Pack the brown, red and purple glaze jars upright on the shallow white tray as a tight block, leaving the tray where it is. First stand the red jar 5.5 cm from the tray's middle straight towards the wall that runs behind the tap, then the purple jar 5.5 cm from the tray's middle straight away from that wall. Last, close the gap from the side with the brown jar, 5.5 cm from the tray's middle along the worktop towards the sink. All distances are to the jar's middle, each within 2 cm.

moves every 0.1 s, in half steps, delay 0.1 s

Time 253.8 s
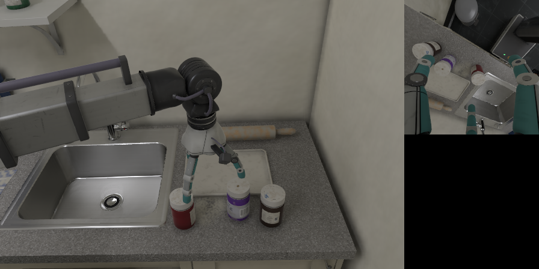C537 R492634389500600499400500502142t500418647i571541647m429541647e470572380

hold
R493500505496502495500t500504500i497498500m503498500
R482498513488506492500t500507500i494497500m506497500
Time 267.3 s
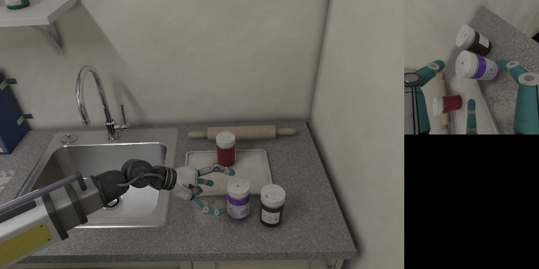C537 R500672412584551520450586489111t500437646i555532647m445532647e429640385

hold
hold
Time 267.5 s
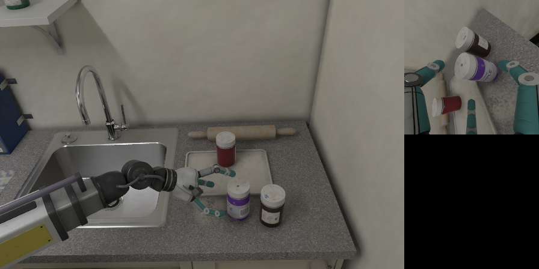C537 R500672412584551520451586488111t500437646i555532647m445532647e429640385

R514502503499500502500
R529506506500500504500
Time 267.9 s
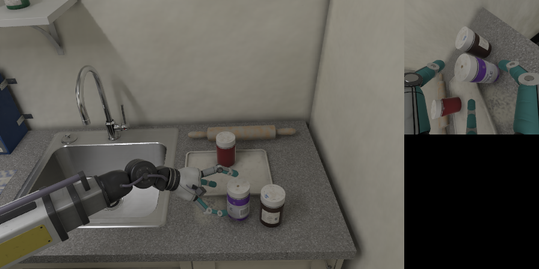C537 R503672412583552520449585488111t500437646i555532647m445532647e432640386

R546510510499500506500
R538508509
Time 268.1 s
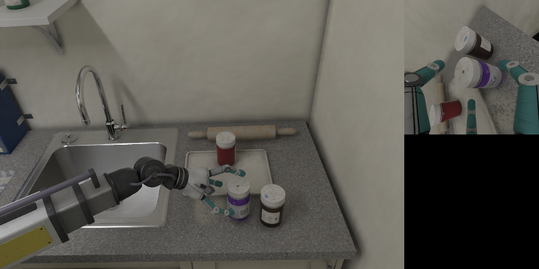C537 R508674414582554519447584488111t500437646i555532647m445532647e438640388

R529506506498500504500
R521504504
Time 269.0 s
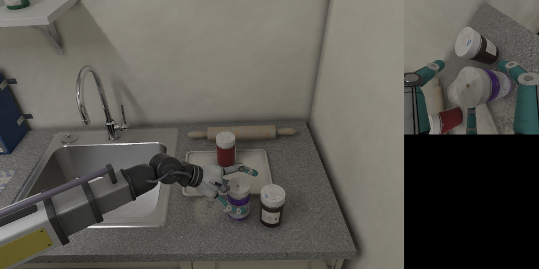C537 R516675415580557519445582487105t500436646i551529647m449529647e445640390

Ri486492500m513492500
Ri490494499m510494499
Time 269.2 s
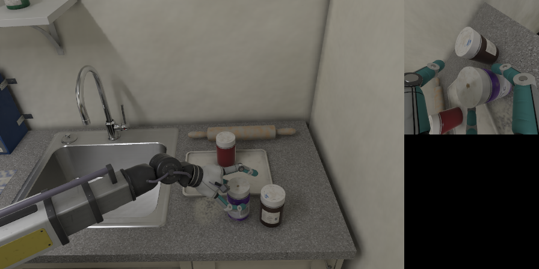C537 R516675415580557519445582487090t500436646i541524647m459524647e445640390

Ri492495499m512493499
Ri488493498m513493498
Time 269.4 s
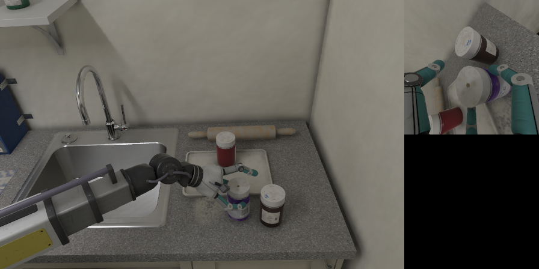C537 R516675415580557519445582487086t500436646i538522647m461522647e445640390

Ri486493498
hold
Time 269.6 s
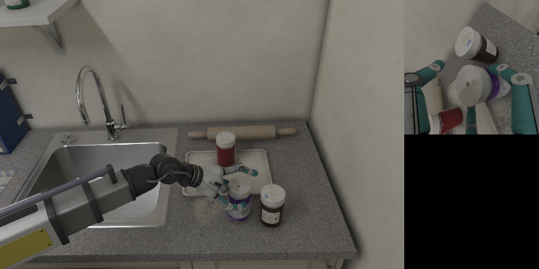C537 R516675415580557519445582487084t500436646i539520647m462520647e445640390

Ri487496498m512496498
Rm512497498
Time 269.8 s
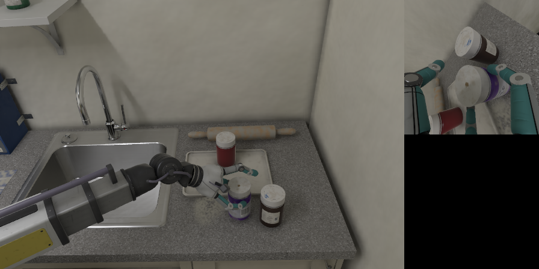C537 R516675415580557519445582487084t500436646i538519647m461520647e445640390

hold
hold
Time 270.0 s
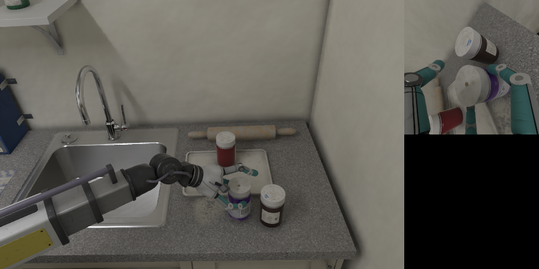C537 R516675415580557519445582487084t500436646i538519647m461520647e445640390

R497490501503500495500
R495480502504500488500
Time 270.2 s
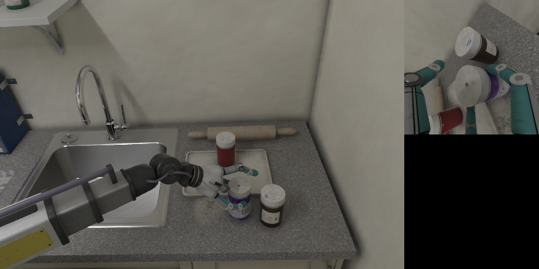C537 R516675416580556519445583487084t500436646i538519647m461520647e445640390

R491472509504500484500
R488466519505498482500
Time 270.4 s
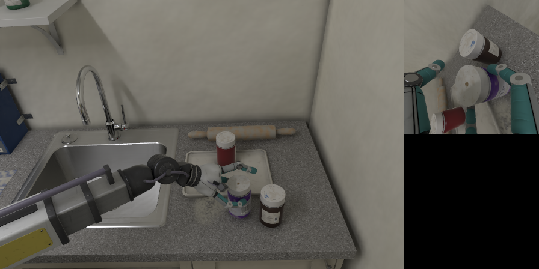C537 R515672416583552520450586488084t500436646i538519647m462520647e444640390

R483470538503496486500
R478478561501494489500
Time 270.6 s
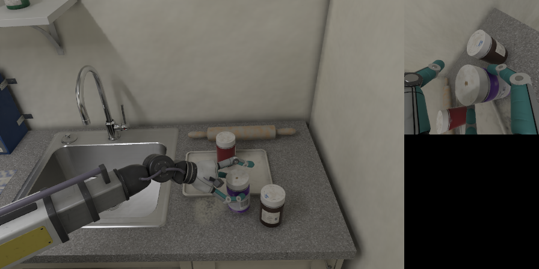C537 R514669418586546522455589489084t500436646i538520647m462520647e441640390

R477486580502494492500
R477494589502492496500
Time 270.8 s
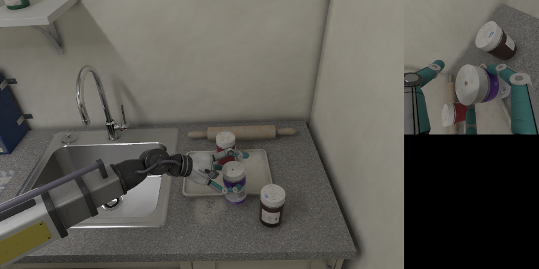C537 R511667426587543524458590488084t500436646i538520647m462520647e439640395

R478502583500492500500
R482506570499494502500
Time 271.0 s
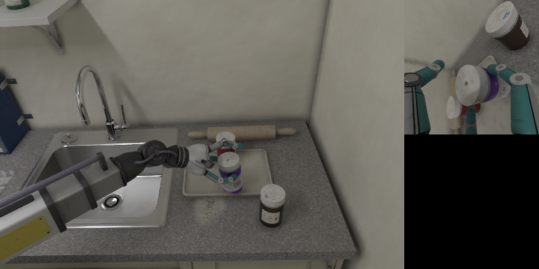C537 R509666436587543526459590488084t500436646i538520647m461520647e437640402

R487510547500496504500
R492514529499498506500
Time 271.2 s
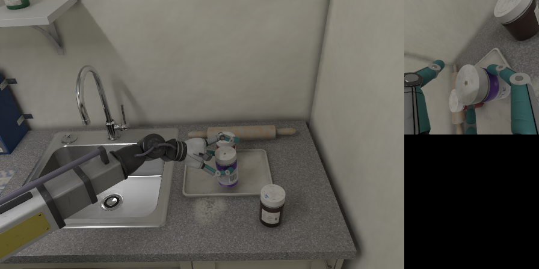C537 R507667443586544527458590486084t500436646i538520647m461520647e436640408

R495510513
R497504505499498502500
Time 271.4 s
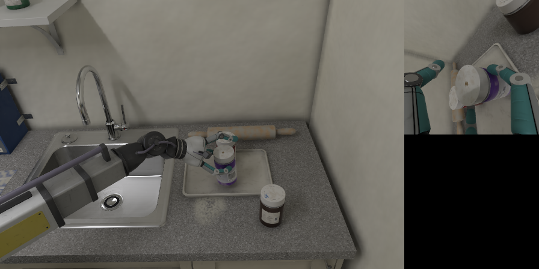C537 R506669445585546528457589486084t500436646i538520647m461520647e436640411

R498500499
hold
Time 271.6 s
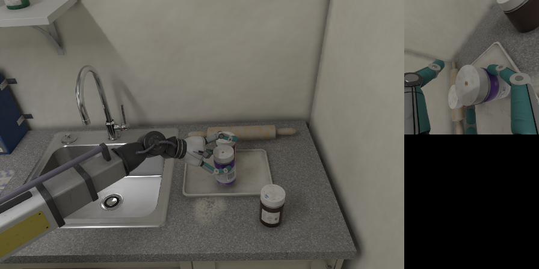C537 R506669446584546528456589485084t500436646i538520647m461520647e436640411

R501500498
R506510501499500506500
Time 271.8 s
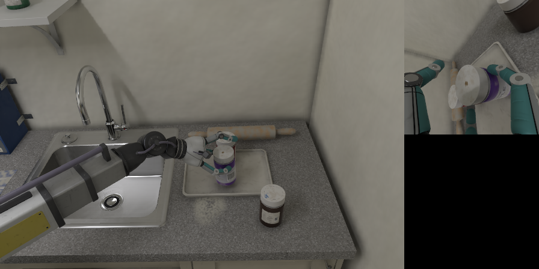C537 R506669446584546528456589485084t500436646i538520647m461520647e436640411

R514520503496500512500
R513524505495500513500
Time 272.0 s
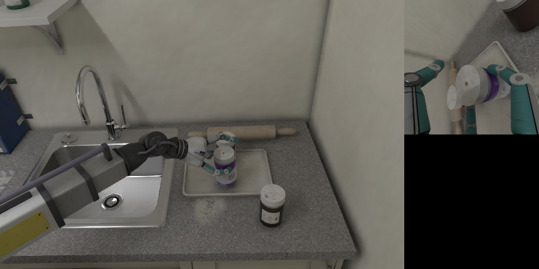C537 R507671446583549528454587485084t500436646i538520647m461520647e437640411

R507520504496500512500
hold
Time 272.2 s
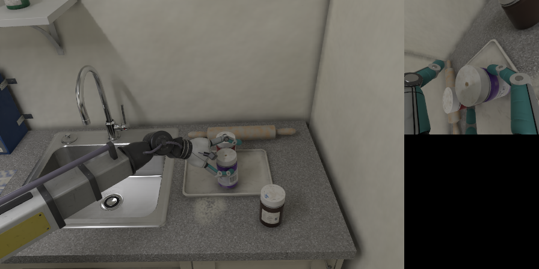C537 R508673446580553527450585483084t500436646i538520647m461520647e440640412

hold
hold
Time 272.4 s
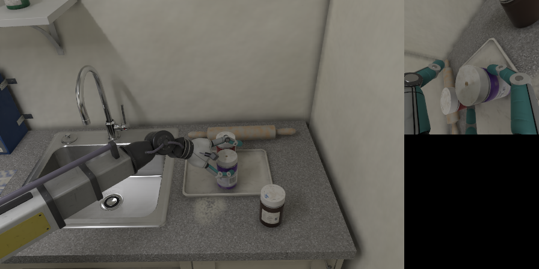C537 R508674446580554527448584482084t500436646i538520647m461520647e441640413

R498500499
hold
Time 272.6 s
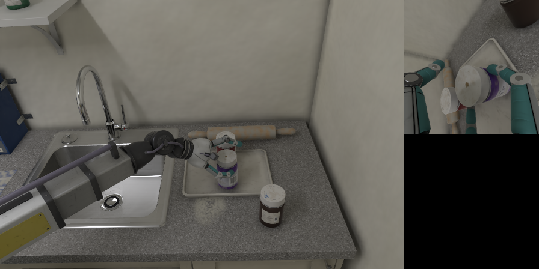C537 R508674446580554527448584483084t500436646i538520647m461520647e441640413

hold
Ri515508500m485508500
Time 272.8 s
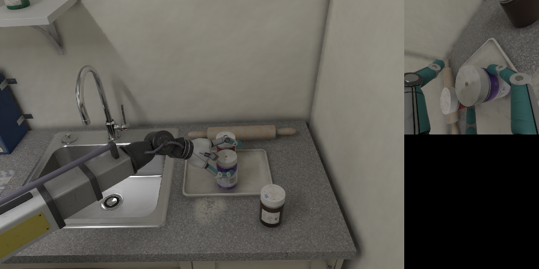C537 R508674446579555527448584483084t500436646i538520647m461520647e441640413

hold
Ri515508499m485508499
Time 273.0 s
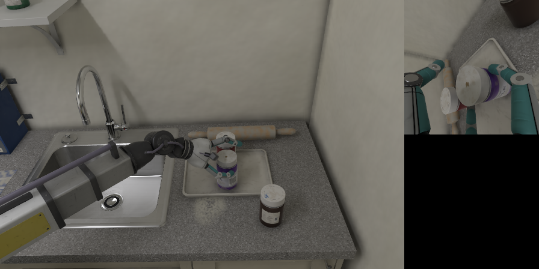C537 R508674446580554527448584483092t500436646i543523648m456524648e441640413

R500502500i513509498m488508498
Ri506505499m495504499
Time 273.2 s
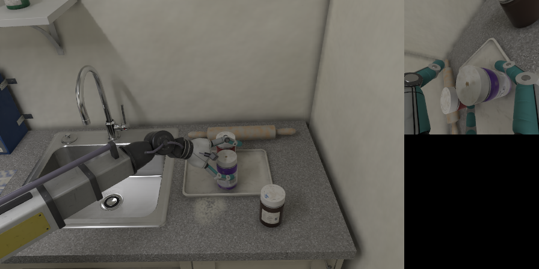C537 R508674446579555527448584483106t500436646i552528647m447528647e441640413

Ri502503500m499502500
Ri498500500m502500500
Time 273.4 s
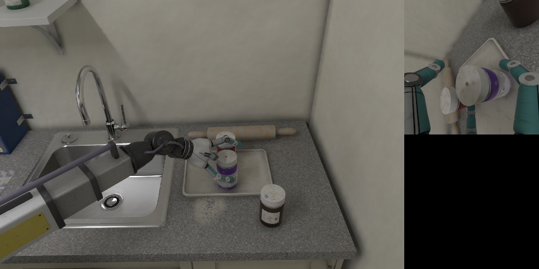C537 R508674446579555527448584482113t500437646i556532647m443532647e441640413

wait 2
R484496492501500498500
R464494482502500496500
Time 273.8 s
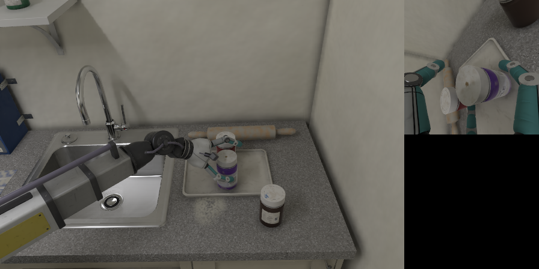C537 R508674446579555527448584482111t500437646i555532647m445531646e441640413

R452492466502498496500
R456492450500498496500
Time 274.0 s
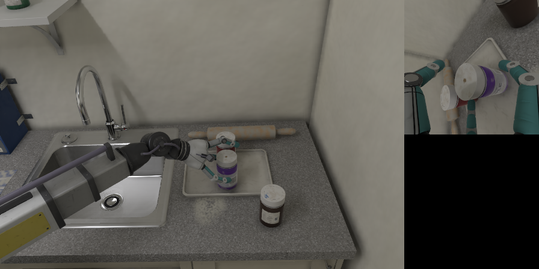C537 R505673444580554527449584483111t500437646i555532647m445531646e437640411

R477496427
R503498411500498500500
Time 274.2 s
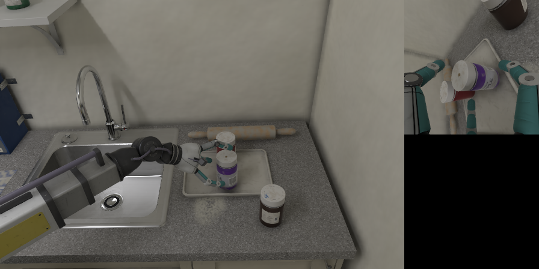C537 R500673439581552528451585483111t500437646i555532647m445531646e432640405

R533502409500502500500
R555504416499506502500
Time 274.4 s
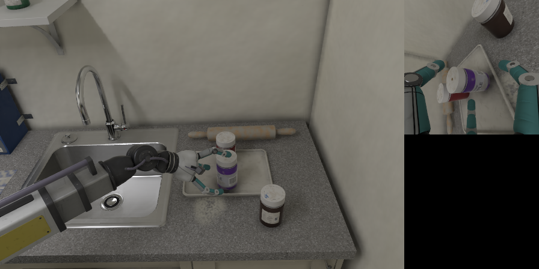C537 R499672432581552528451585483111t500437646i555532647m445531646e431640396

R570504426499508502500
R575504433499510502500
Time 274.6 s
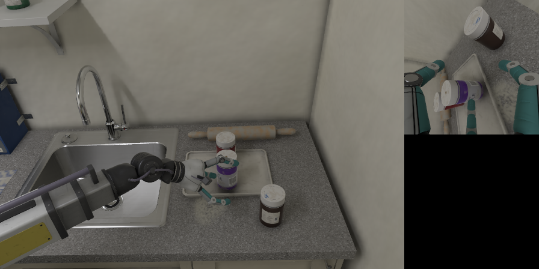C537 R506673420581553527450585483111t500437646i555532647m445531646e436640389

R569504445499510502500
R556502457499508502500
